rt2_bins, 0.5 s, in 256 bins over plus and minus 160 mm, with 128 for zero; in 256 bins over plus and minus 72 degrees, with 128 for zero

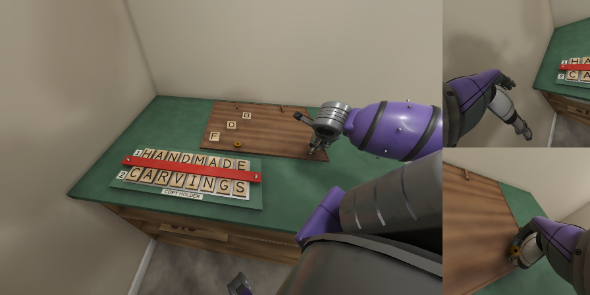R 216 -567 26, 0 1 -100, -7 -100 -1, 21, tips 15 28 124, 24 63 125, 6 64 125, -10 41 58. L 445 221 247, 0 0 -100, -100 0 0, 96, tips 15 12 123, 21 -106 124, 4 -106 125, -13 -107 122. Base. Head -40 47. Camera 152 -51 448, 52 -44 -73, -64 -76 0

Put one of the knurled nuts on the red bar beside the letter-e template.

0 130 136 167 128 128 149 240 128 130 127 128 126 127 128 127 128 128 129 127 128 128 128 128 128 128 0 128 128 128 128 128 128 128 128 128 128 128 128 128 128 128 128 128
